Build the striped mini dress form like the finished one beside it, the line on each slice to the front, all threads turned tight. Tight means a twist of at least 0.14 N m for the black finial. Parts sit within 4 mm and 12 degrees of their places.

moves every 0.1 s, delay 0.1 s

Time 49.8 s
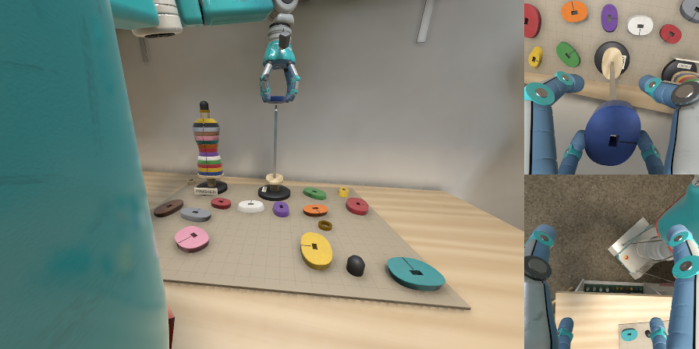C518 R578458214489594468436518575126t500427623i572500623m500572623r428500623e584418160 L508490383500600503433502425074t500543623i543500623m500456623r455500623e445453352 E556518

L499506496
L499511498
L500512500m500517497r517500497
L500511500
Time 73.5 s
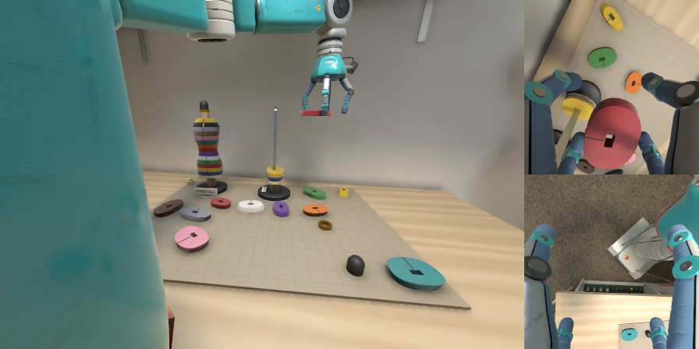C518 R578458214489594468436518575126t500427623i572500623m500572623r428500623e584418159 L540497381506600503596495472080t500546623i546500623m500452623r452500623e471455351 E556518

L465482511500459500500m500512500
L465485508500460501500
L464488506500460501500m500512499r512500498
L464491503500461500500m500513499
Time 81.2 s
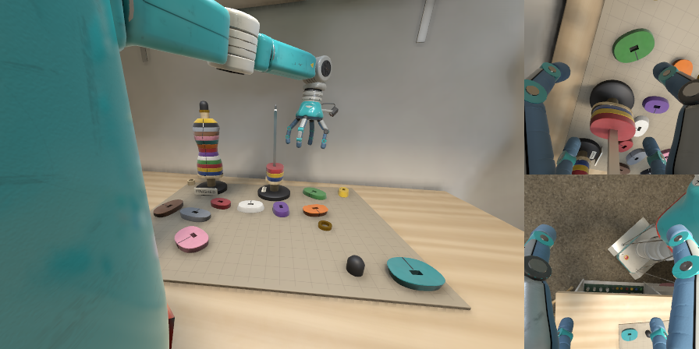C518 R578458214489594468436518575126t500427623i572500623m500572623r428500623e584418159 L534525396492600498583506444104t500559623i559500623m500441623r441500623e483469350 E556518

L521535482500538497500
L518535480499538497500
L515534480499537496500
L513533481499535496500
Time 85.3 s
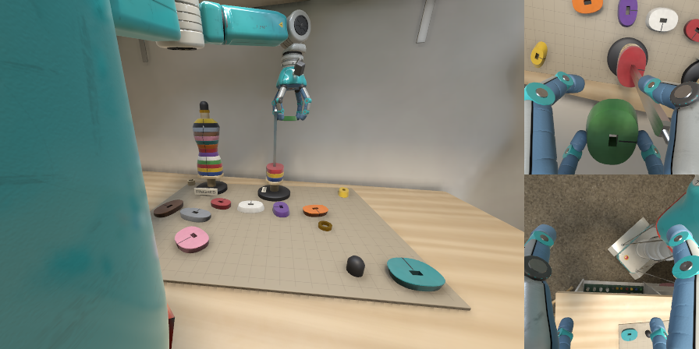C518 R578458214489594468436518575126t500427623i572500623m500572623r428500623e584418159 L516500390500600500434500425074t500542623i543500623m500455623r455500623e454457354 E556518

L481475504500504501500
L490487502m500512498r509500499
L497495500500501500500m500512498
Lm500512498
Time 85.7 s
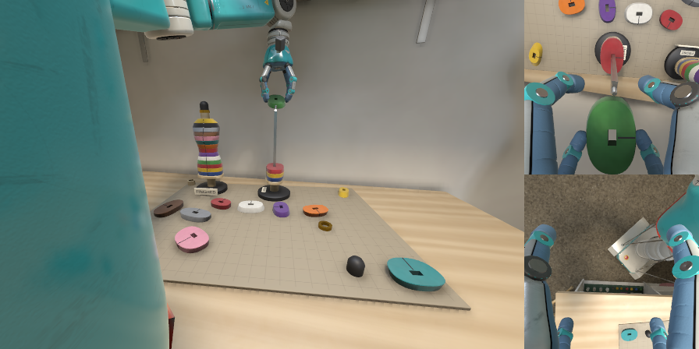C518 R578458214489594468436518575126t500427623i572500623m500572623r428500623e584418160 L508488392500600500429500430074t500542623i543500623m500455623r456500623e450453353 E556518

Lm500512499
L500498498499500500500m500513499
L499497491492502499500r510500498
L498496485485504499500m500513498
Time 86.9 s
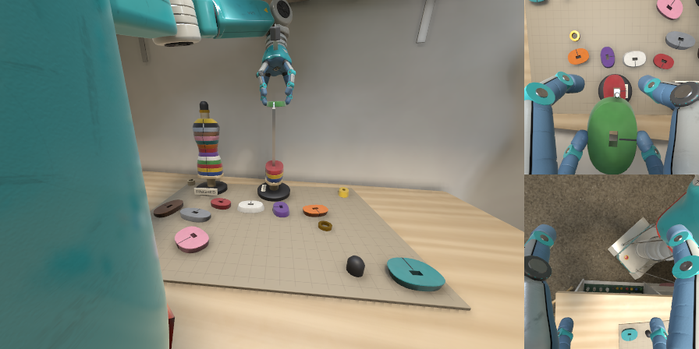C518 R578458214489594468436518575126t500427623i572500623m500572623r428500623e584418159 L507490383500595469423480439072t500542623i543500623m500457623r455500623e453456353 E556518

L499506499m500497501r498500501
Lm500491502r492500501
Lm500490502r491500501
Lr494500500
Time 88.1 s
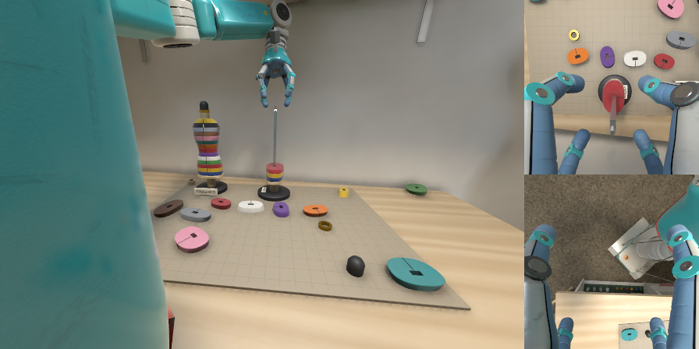C518 R578458214489594468436518575126t500427623i572500623m500572623r428500623e584418159 L507488383500595470423481438072t500542623i543500623m500457623r457500623e453456353 E556518

L500495513513496500500
L501501515516496500500e494493499
L501503515516496501500
L500502512513497501500
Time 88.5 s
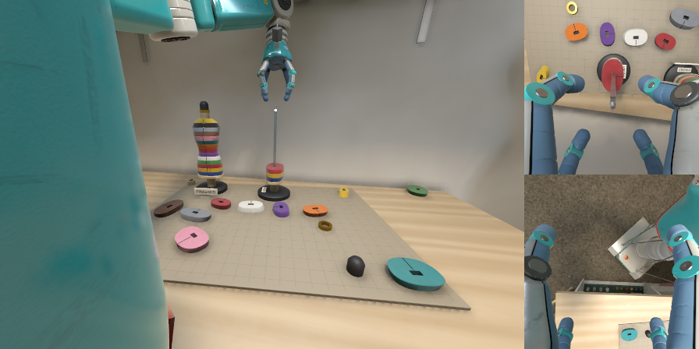C518 R578458214489594468436518575126t500427623i572500623m500572623r428500623e584418159 L507487389501599488427492433072t500542623i543500623m500457623r457500623e452453352 E556518

L500501507507498500500
hold
hold
hold
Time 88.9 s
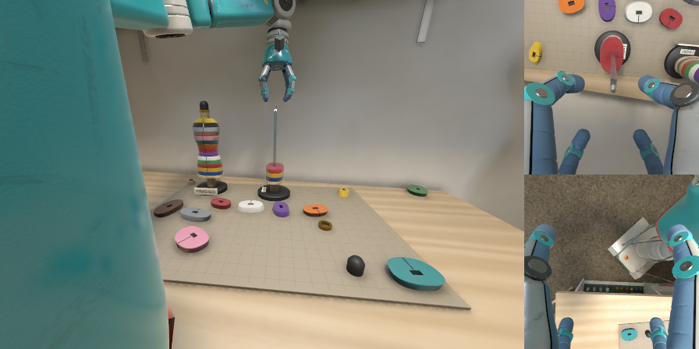C518 R578458214489594468436518575126t500427623i572500623m500572623r428500623e584418159 L508488392500600500429500430072t500542623i543500623m500457623r457500623e450453352 E556518

L499499498500490500500t500508500i508500500m500492500r492500500
L499499497500479500500t500512500i511500500m500488500r488500500
L497498497500470500500i510500500r490500500
L496498498500463501500
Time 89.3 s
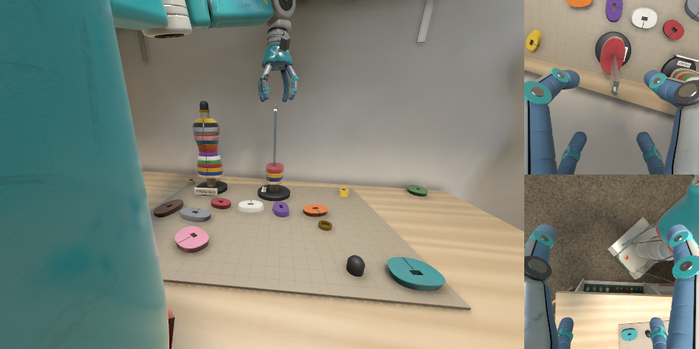C518 R578458214489594468436518575126t500427623i572500623m500572623r428500623e584418159 L507488392500600500445500416088t500551624i550500623m500449624r449500623e450453352 E556518

L495499498500461501500
L494499498500460500500
L492499498500460500500
L491499497500461500500
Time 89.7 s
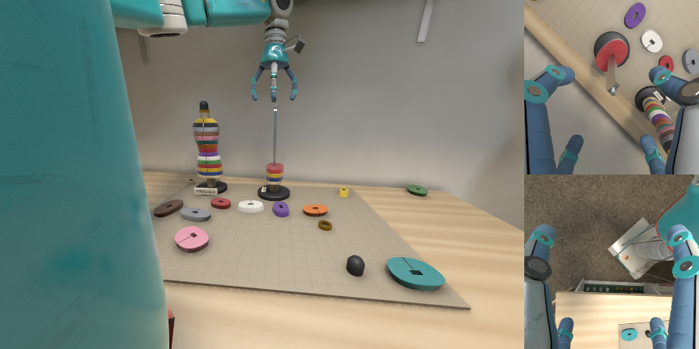C518 R578458214489594468436518575126t500427623i572500623m500572623r428500623e584418159 L505488391500600500502500400095t500554623i554500623m500446623r446500623e447452352 E556518

L490500497500461500500
L489501496500460500500e487496497
L487501494500460500500
L487502491500460500500
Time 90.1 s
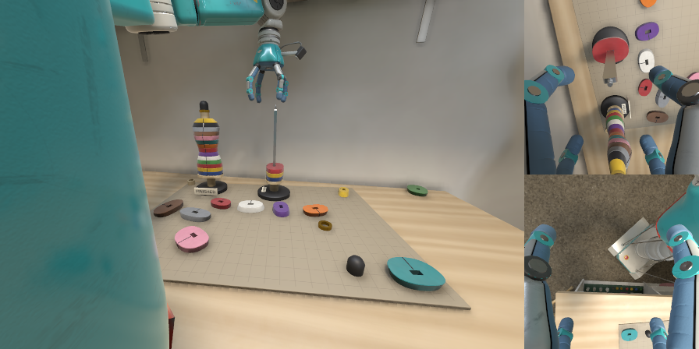C518 R578458214489594468436518575126t500427623i572500623m500572623r428500623e584418159 L501489390500600500558500419095t500554623i554500623m500446623r446500623e443452351 E556518

L485504487500460500500
L484505485500460500500
L484505482500460500500
L484506479499460500500
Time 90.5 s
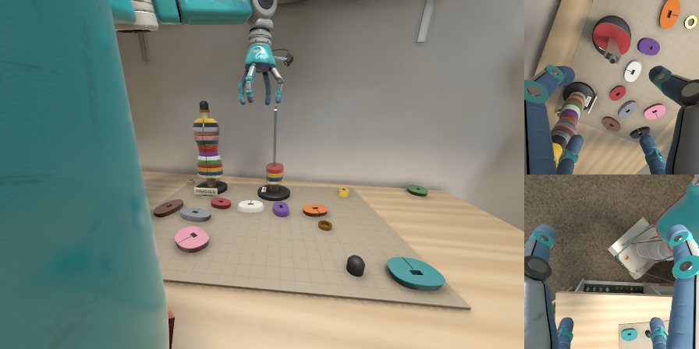C518 R578458214489594468436518575126t500427623i572500623m500572623r428500623e584418159 L495491384500600500594500466095t500554623i554500623m500446623r446500623e434452350 E556518

L483507477499460500500
L483507476500460500500
L484507476500462500500
L486507477499465500500
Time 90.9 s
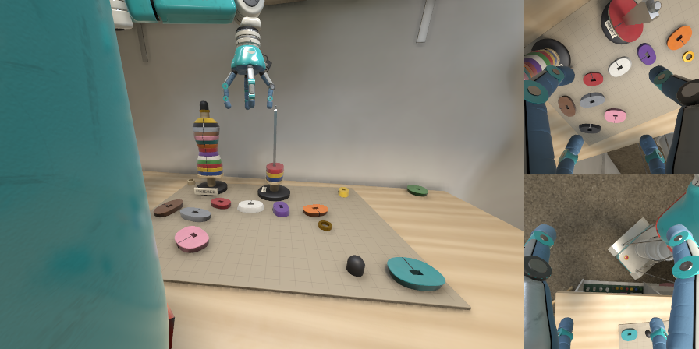C518 R578458214489594468436518575126t500427623i572500623m500572623r428500623e584418159 L488495374500600500597500525095t500554623i554500623m500446623r446500623e423452346 E556518

L489505481499472500500
L492503487500480501500
L496502493500490501500
hold
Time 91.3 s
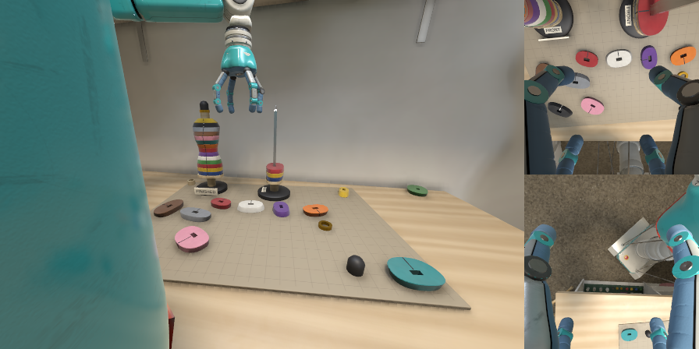C518 R578458214489594468436518575126t500427623i572500623m500572623r428500623e584418160 L484497367500600500581500559095t500554623i554500623m500446623r446500623e416453343 E556518

hold
hold
B496500496
B485500485
B471501468
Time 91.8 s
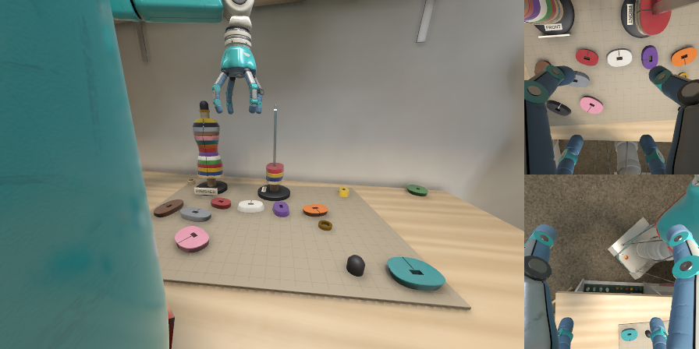C518 R578458214489594468436518575126t500427623i572500623m500572623r428500623e584418159 L484498367500600500581500559095t500554623i554500623m500446623r446500623e416453342 E556518

L496496496 B458501453
R496497496 L498497497 B449500444
B445499436
B446499431
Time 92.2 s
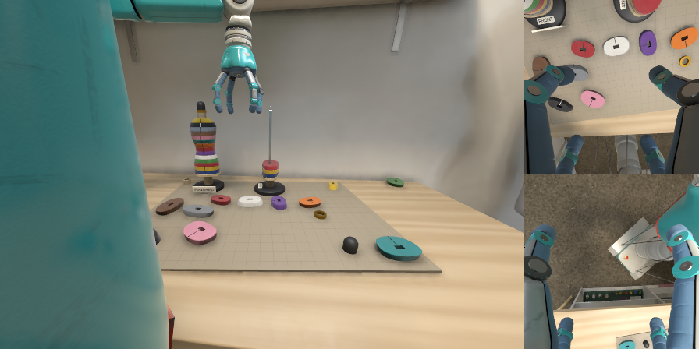C518 R578458214489594468436518575126t500427623i572500623m500572623r428500623e584418160 L484498367500600500581500559095t500554623i554500623m500446623r446500623e417453343 E556518

R501500500 B452499430
B462498438
B475497450
B489497463
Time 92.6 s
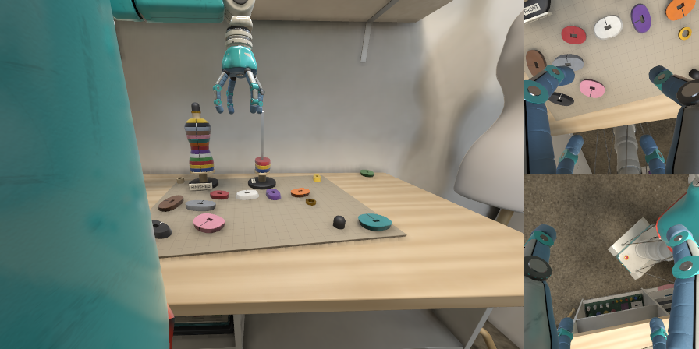C518 R578458213489594468437518575126t500427623i572500623m500572623r428500623e585418160 L484498367500600500581500559095t500554623i554500623m500446623r446500623e417453344 E556518

B503497475
R502500502 L501499501 B515498482
B526498484
R501499502 L500499501 B536498484
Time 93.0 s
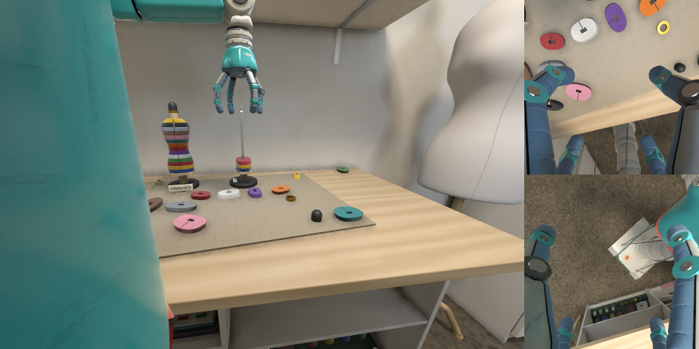C518 R578458213489594468437518575126t500427623i572500623m500572623r428500623e585418159 L484498367500600500581500559095t500554623i554500623m500446623r446500623e417453343 E556518

B545498479
B552498472
L502500500 B558497466
B562497463
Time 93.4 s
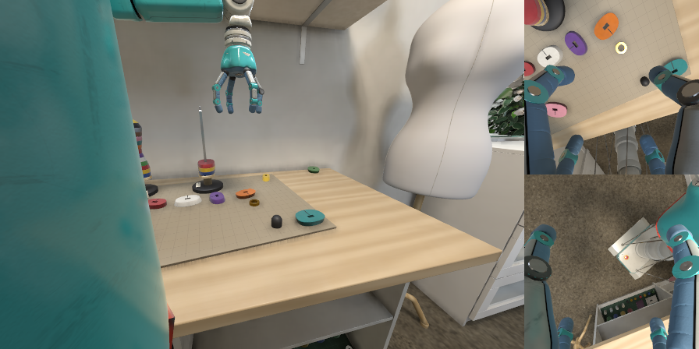C518 R578458214489594468436518575126t500427623i572500623m500572623r428500623e585418160 L484498367500600500581500559095t500554623i554500623m500446623r446500623e416453343 E556518

B564496462
B565496462
R500499499 B562495466
B558495472
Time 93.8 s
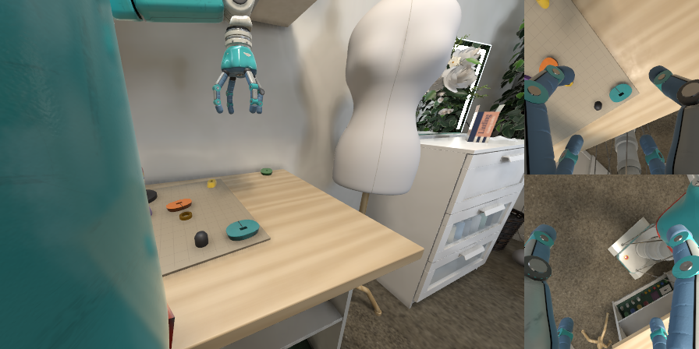C518 R578458214489594468436518575126t500427623i572500623m500572623r428500623e586418159 L484498367500600500581500559095t500554623i554500623m500446623r446500623e422453346 E556518

B553494479
B546494487
R499499500 L498498500 B536493494
B526492502
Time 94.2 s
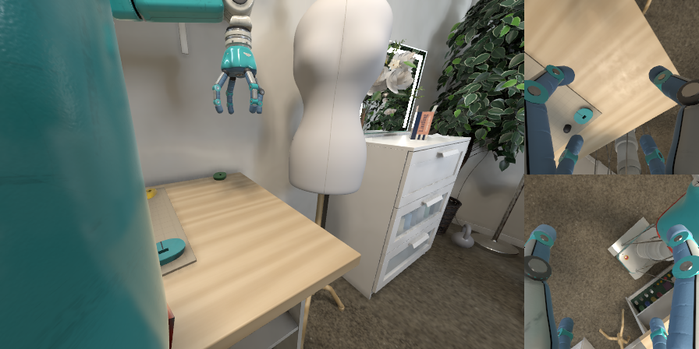C518 R578458214489594468436518575126t500427623i572500623m500572623r428500623e584418159 L484498367500600500581501559095t500554623i554500623m500446623r446500623e416453342 E556518

B516491510
hold
hold
hold
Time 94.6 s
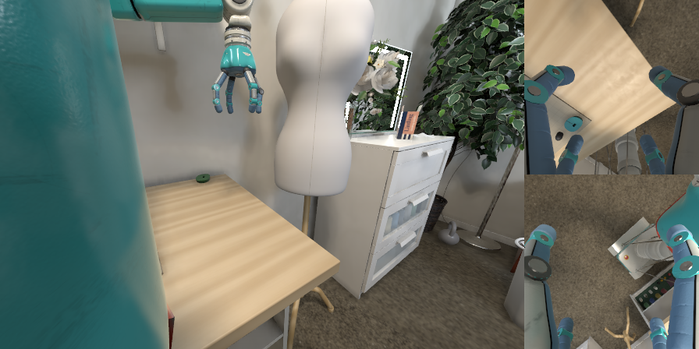C518 R578458214489594468436518575126t500427623i572500623m500572623r428500623e584418159 L484498367499600500581501559095t500554623i554500623m500446623r446500623e415453342 E556518

hold
hold
hold
hold
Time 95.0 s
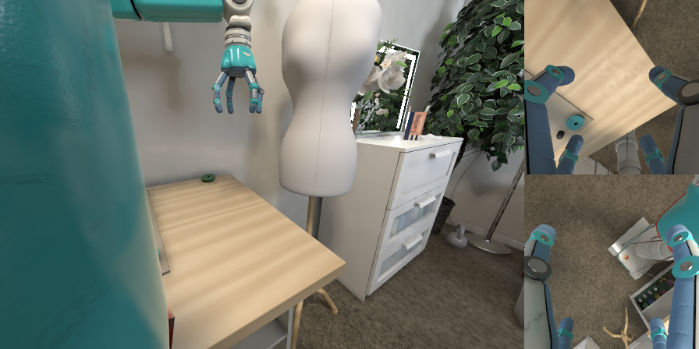C518 R578458214489594468436518575126t500427623i572500623m500572623r428500623e584418159 L484498367500600500581500559095t500554623i554500623m500446623r446500623e416453343 E556518

hold
hold
L499500501500498500500 B500500500
L495503506500490500500
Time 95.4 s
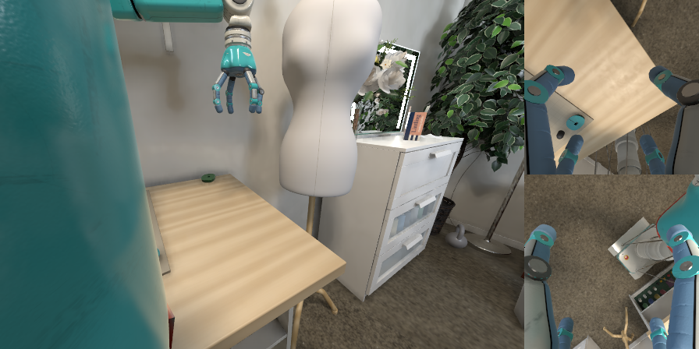C518 R578458214489594468436518575126t500427623i572500623m500572623r428500623e584418159 L484498367500600500581500559095t500554623i554500623m500446623r446500623e416453343 E556518

L490508513500481500500
L485513520501472500500
L482516523501466500500
L480517524501463500500
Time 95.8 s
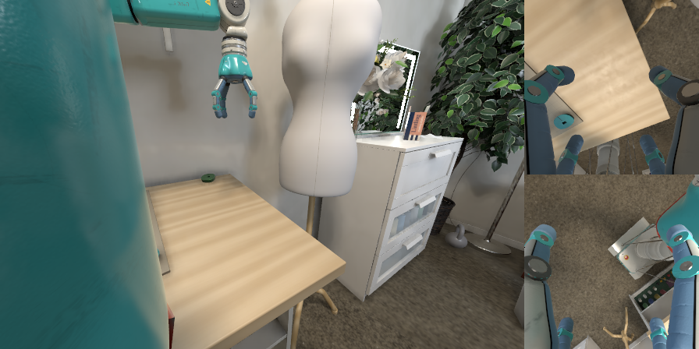C518 R578458214489594468436518575126t500427623i572500623m500572623r428500623e584418159 L480501372500600500562500578095t500554623i554500623m500446623r446500623e414454342 E556518

L479518524501462501500
L478518523501462501500
L478518522501463500500
L478518520501463500500
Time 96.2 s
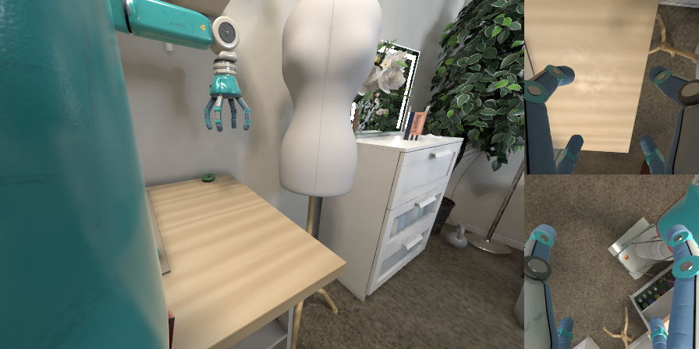C518 R578458214489594468436518575126t500427623i572500623m500572623r428500623e584418159 L471510383499600501510499600095t500554623i554500623m500446623r446500623e412455341 E556518

L478518519500462501500
L479519517500462501500
L480520516500463501500
L480520515501463501500
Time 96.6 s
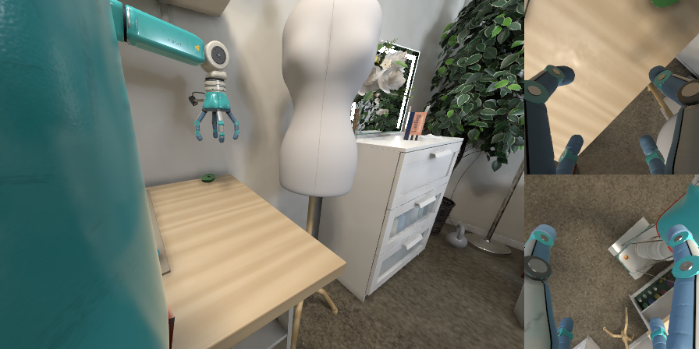C518 R578458214489594468436518575126t500427623i572500623m500572623r428500623e584418159 L461519391498600500454499589095t500554623i554500623m500446623r446500623e411456341 E556518

L480520514501462501500
L481521513500462500500
L482521512500463500500
L483521511500462501500
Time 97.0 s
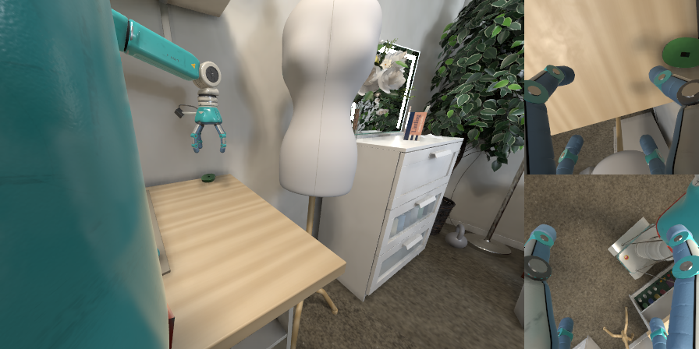C518 R578458214489594468436518575126t500427623i572500623m500572623r428500623e584418159 L453528398497600499413498549095t500554623i554500623m500446623r446500623e412457342 E556518

L484521511500462501500
L485521511500462501500
L486521511500463501500
L487521511499463500500e512507508
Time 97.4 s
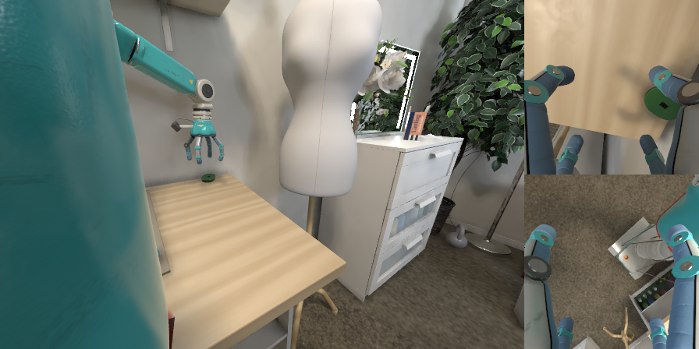C518 R578458214489594468436518575126t500427623i572500623m500572623r428500623e584418159 L446538403497600497400497493095t500554623i554500623m500446623r446500623e415460344 E556518

L488521511499463500500
L491518512500465500500
L491518511500467501500
L494514509500474500500
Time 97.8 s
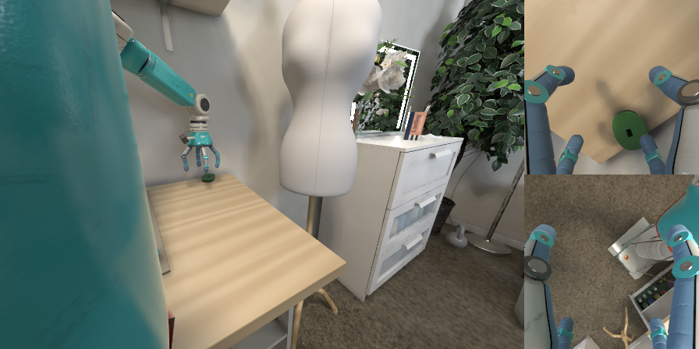C518 R578458214489594468436518575126t500427623i572500623m500572623r428500623e584418159 L441548408499600495419497442095t500554623i554500623m500446623r446500623e420464348 E556518

L496510506500482500500
L498504503500491500500
L499500501
hold
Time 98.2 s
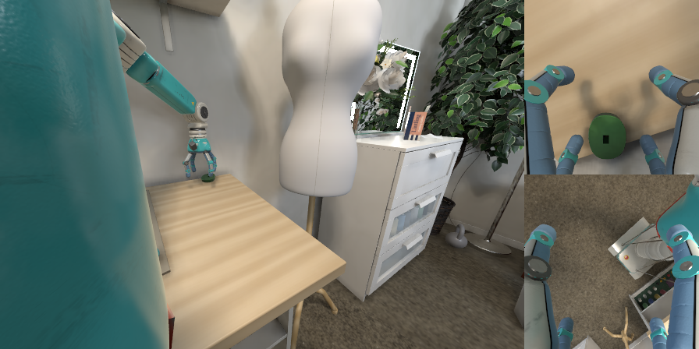C518 R578458214489594468436518575126t500427623i572500623m500572623r428500623e584418159 L439553411501600495439496421095t500554623i554500623m500446623r446500623e423467350 E556518

hold
hold
L500506507
L501513514
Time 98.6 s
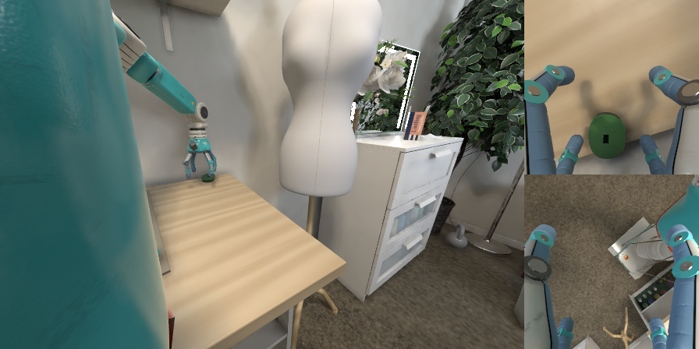C518 R578458214489594468436518575126t500427623i572500623m500572623r428500623e584418159 L439553411501600495439496421095t500554623i554500623m500446623r446500623e423467350 E556518

L501517517
L501517515
L500516508
L500514502
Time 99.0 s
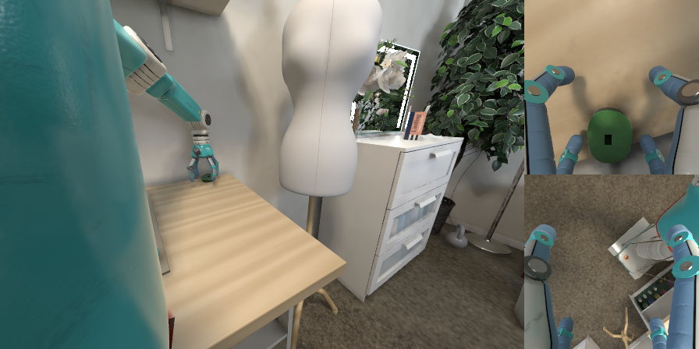C518 R578458214489594468436518575126t500427623i572500623m500572623r428500623e584418159 L439560417501600494439496421095t500554623i554500623m500446623r446500623e432478354 E556518

L499508500
hold
L500499500
hold
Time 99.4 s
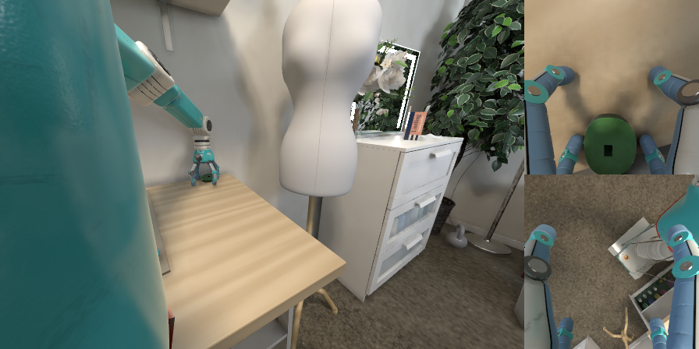C518 R578458214489594468436518575126t500427623i572500623m500572623r428500623e584418159 L439564418501600495439496421095t500554623i554500623m500446623r446500623e434482354 E556518

hold
Lt500494500i496500500m500504500r504500500
Lt500487500i488500500m500511500r512500500
Li488500500m500512500r512500500
